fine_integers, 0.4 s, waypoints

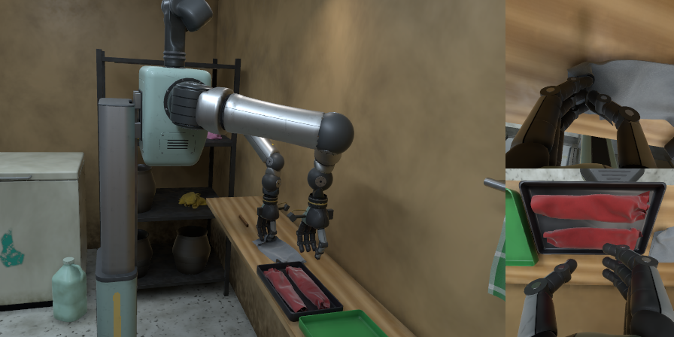R 471 -183 145, 0 0 -100, -9 100 0, 39, tips 0 -29 145, 23 28 147, 0 27 147, -23 27 147. L 470 211 27, 1 -1 -100, 18 -98 1, 0, tips 0 6 143, 23 -5 145, 0 -11 147, -23 -5 145. Base. Camera -122 -1311 691, 31 92 -23, 95 -30 6
47140,-18315,14482,-1456,31356,12,3864,0,-2902,14503,2303,2799,14670,0,2732,14692,-2303,2721,14697,46963,21090,2653,31201,2790,92,0,0,624,14286,2303,-503,14492,0,-1115,14726,-2303,-547,14528,0,0,0

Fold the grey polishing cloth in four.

47137,-18307,14480,-1457,31357,12,3895,0,-2926,14502,2303,2737,14665,0,2750,14689,-2303,2738,14694,46943,21181,2713,31200,2792,108,1082,0,1483,14484,2303,-1262,14658,0,-1310,14624,-2303,-1308,14623,-4,19,-2
